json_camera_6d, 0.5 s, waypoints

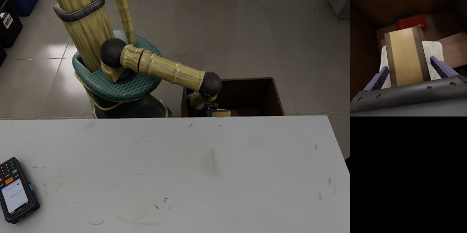R 233 11 1385, 63 43 65, -3 84 -53, 110. Camera 1395, -6 -54 -84
{"arm": {"position": [0.233, 0.011, 1.385], "rotation": [0.776, -0.319, -0.544, -0.027, 0.845, -0.534], "gripper": 0.110}}

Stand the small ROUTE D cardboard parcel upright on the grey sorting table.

{"arm": {"position": [0.233, 0.012, 1.382], "rotation": [0.780, -0.317, -0.540, -0.025, 0.846, -0.532], "gripper": 0.037}}
